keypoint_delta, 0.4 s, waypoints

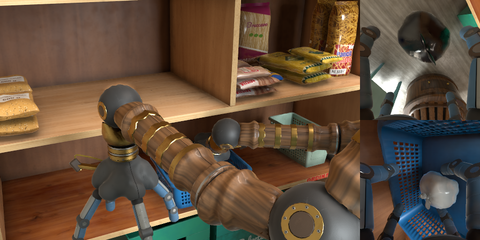R 57 622 1147, -24 70 67, -49 51 -71, 117, tips 0 -68 179, 68 0 179, 0 68 179, -68 0 179. L -111 530 685, 0 100 0, -49 0 87, 195, tips 0 110 179, 110 0 179, 0 -110 179, -110 0 179. Camera 691, 0 37 93, 100 0 0

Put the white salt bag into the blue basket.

R528444455488462509486477536t500501500i500500500m500500500r500500500 L500500500
